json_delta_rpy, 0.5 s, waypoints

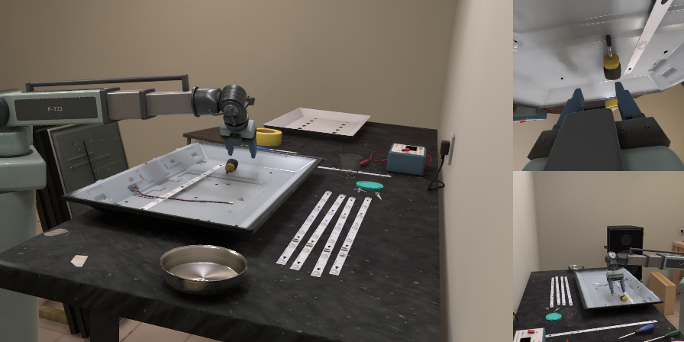R 669 -362 79, 44 47 -76, -73 68 0, 60. Camera -119 -1798 433, 49 84 -24, 87 -49 7

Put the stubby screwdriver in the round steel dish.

{"arm": {"position": {"x": -14.1, "y": 32.9, "z": -43.3}, "rotation": {"roll": -0.1, "pitch": 0.2, "yaw": 4.5}}}
